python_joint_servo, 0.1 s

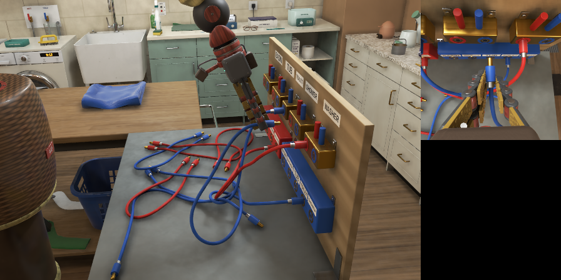R joints 9 33 24 83 -11 16 -1, 769 -131 287, 39 -12 -91, 0 -99 13, 16. Torso joints 478. Base. Camera 593 -995 664, 5 90 -44, 100 -8 -4
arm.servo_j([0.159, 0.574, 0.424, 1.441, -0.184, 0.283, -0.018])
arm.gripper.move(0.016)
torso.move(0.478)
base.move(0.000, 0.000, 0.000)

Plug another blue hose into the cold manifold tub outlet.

arm.servo_j([0.161, 0.588, 0.431, 1.434, -0.190, 0.269, -0.013])
arm.gripper.move(0.000)
